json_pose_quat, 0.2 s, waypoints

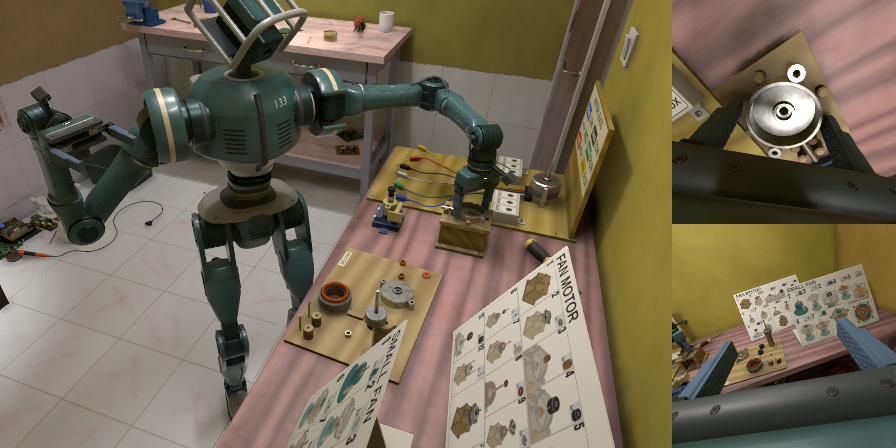R 282 -352 380, 85 53 -7, 53 -85 -2, 110. L 409 484 107, 1 -1 -100, 0 -100 1, 86. Base. Camera 1212 -329 804, -73 37 -57, 44 90 3
{"right": {"position": [0.282, -0.352, 0.380], "rotation": [0.194, -0.705, -0.195, -0.654], "gripper": 0.110}, "left": {"position": [0.409, 0.484, 0.107], "rotation": [0.004, 1.000, -0.002, 0.006], "gripper": 0.086}, "base": [0.000, 0.000, 0.000]}

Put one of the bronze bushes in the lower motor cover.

{"left": {"position": [0.409, 0.484, 0.117]}}
